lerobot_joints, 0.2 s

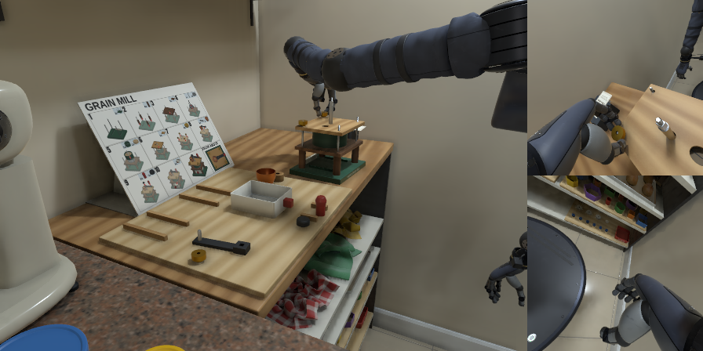R joints -24 11 -7 50 27 -10 -14, 96 -290 488, -37 0 -93, 93 0 -37, 60, tips 15 9 125, 21 84 126, 4 85 125, -12 85 122, -28 87 109. L joints 76 7 -59 42 93 -84 -67, 643 17 1070, 0 0 -100, 12 99 0, 24, tips 16 -29 124, 24 -68 125, 6 -67 125, -9 -41 58, -22 -40 52. Torso joints 799. Camera -155 956 1308, 71 -61 -35, -65 -76 -1
{"right_j1.pos": -24.0, "right_j2.pos": 11.4, "right_j3.pos": -6.5, "right_j4.pos": 49.7, "right_j5.pos": 26.7, "right_j6.pos": -10.4, "right_j7.pos": -13.9, "right_grip.pos": 63, "right_thumb_x.pos": 15.0, "right_thumb_y.pos": 9.2, "right_thumb_z.pos": 124.5, "right_index_x.pos": 21.0, "right_index_y.pos": 84.4, "right_index_z.pos": 125.7, "right_middle_x.pos": 4.1, "right_middle_y.pos": 84.7, "right_middle_z.pos": 125.4, "right_ring_x.pos": -12.4, "right_ring_y.pos": 84.9, "right_ring_z.pos": 121.7, "right_little_x.pos": -27.5, "right_little_y.pos": 86.7, "right_little_z.pos": 109.4, "left_j1.pos": 76.1, "left_j2.pos": 7.5, "left_j3.pos": -58.8, "left_j4.pos": 42.2, "left_j5.pos": 92.9, "left_j6.pos": -84.2, "left_j7.pos": -67.5, "left_grip.pos": 25, "left_thumb_x.pos": 16.5, "left_thumb_y.pos": -28.5, "left_thumb_z.pos": 123.8, "left_index_x.pos": 23.8, "left_index_y.pos": -67.8, "left_index_z.pos": 125.5, "left_middle_x.pos": 5.6, "left_middle_y.pos": -66.6, "left_middle_z.pos": 124.5, "left_ring_x.pos": -9.4, "left_ring_y.pos": -41.1, "left_ring_z.pos": 57.6, "left_little_x.pos": -21.8, "left_little_y.pos": -40.3, "left_little_z.pos": 52.3, "t1.pos": 799.4}

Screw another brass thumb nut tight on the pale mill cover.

{"right_j1.pos": -24.1, "right_j2.pos": 11.2, "right_j3.pos": -6.2, "right_j4.pos": 49.8, "right_j5.pos": 26.4, "right_j6.pos": -10.5, "right_j7.pos": -14.0, "right_grip.pos": 63, "right_thumb_x.pos": 15.2, "right_thumb_y.pos": 9.0, "right_thumb_z.pos": 124.5, "right_index_x.pos": 21.0, "right_index_y.pos": 83.7, "right_index_z.pos": 125.6, "right_middle_x.pos": 4.0, "right_middle_y.pos": 84.2, "right_middle_z.pos": 125.4, "right_ring_x.pos": -12.5, "right_ring_y.pos": 85.4, "right_ring_z.pos": 121.7, "right_little_x.pos": -27.5, "right_little_y.pos": 86.5, "right_little_z.pos": 109.4, "left_j1.pos": 73.3, "left_j2.pos": 14.3, "left_j3.pos": -61.0, "left_j4.pos": 57.2, "left_j5.pos": 88.5, "left_j6.pos": -74.3, "left_j7.pos": -45.3, "left_grip.pos": 24, "left_thumb_x.pos": 16.6, "left_thumb_y.pos": -28.5, "left_thumb_z.pos": 123.8, "left_index_x.pos": 23.7, "left_index_y.pos": -67.7, "left_index_z.pos": 125.4, "left_middle_x.pos": 5.8, "left_middle_y.pos": -65.7, "left_middle_z.pos": 124.2, "left_ring_x.pos": -9.5, "left_ring_y.pos": -41.2, "left_ring_z.pos": 57.7, "left_little_x.pos": -20.9, "left_little_y.pos": -40.7, "left_little_z.pos": 51.8, "t1.pos": 799.5}
